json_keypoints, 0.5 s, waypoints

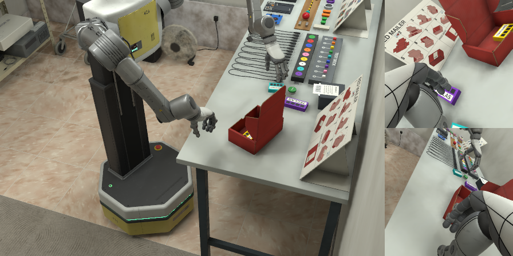R 553 -118 977, 0 0 -100, 1 100 0, 32, tips 15 27 134, 24 74 136, 6 75 135, -11 75 131. L 540 420 943, 0 0 -100, -94 34 0, 85, tips 10 0 134, 25 -101 136, 6 -102 136, -12 -102 132. Base. Camera 1472 -1158 2240, -51 54 -67, 76 65 -4
{"right": {"points": [553.4, -117.9, 1097.2, 552.9, -143.6, 977.2, 553.3, -91.7, 977.3], "thumb": [14.6, 26.6, 134.0], "index": [24.4, 74.4, 135.8], "middle": [6.2, 74.9, 135.5], "ring": [-11.4, 75.3, 131.1]}, "left": {"points": [539.6, 419.7, 1063.0, 490.7, 438.1, 942.9, 589.2, 401.9, 943.1], "thumb": [10.3, -0.2, 134.3], "index": [25.0, -101.2, 135.6], "middle": [6.0, -101.5, 135.6], "ring": [-11.5, -102.1, 131.5]}, "base": [0.0, 0.0, 0.000]}

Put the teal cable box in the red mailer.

{"right": {"points": [553.6, -118.1, 1097.1, 553.1, -143.8, 977.0, 553.5, -91.9, 977.1], "thumb": [14.3, 26.8, 134.0], "index": [24.4, 74.5, 135.9]}, "left": {"points": [546.1, 469.8, 1054.0, 514.0, 511.5, 934.1, 578.4, 428.8, 934.0], "thumb": [10.0, -0.4, 134.3], "index": [25.0, -101.4, 135.6], "middle": [6.0, -101.7, 135.6], "ring": [-11.5, -102.3, 131.5]}}
